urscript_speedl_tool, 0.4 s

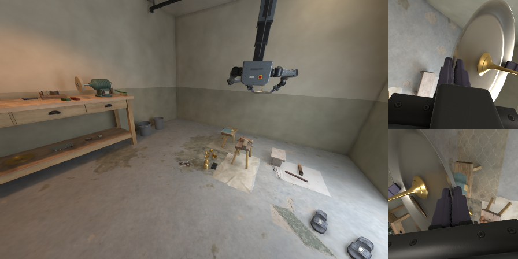R 1297 160 2266, -53 75 38, 71 65 -29, 6. L 1042 166 2367, 71 69 11, 69 -66 -29, 6. Base. Camera 1156, 1 36 93, 100 -3 0

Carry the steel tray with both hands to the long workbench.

speedl(in_tool([0.000, 0.000, 0.000, 0.00, 0.00, 0.00]), a=5) # right
rq_move(255) # right
speedl(in_tool([0.000, 0.000, 0.000, 0.00, 0.00, 0.00]), a=5) # left
rq_move(255) # left
set_base([-0.125, 0.296, 0.640])
